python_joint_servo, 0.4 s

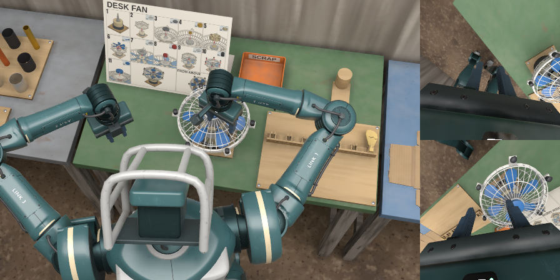R joints 102 47 -82 116 -76 101 -66, 385 -172 247, 1 -1 -100, 68 74 0, 62. L joints 118 36 -106 110 -69 84 -91, 406 125 228, 1 1 -100, 33 -94 0, 29. Torso joints 380. Base. Camera -296 -85 1574, 43 -3 -90, -15 -99 -4
right.servo_j([1.779, 0.821, -1.439, 2.030, -1.327, 1.761, -1.158])
right.gripper.move(0.062)
left.servo_j([2.060, 0.636, -1.855, 1.927, -1.208, 1.460, -1.588])
left.gripper.move(0.029)
torso.move(0.380)
base.move(0.000, 0.000, 0.000)

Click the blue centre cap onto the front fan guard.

right.servo_j([1.780, 0.829, -1.435, 2.044, -1.316, 1.765, -1.149])
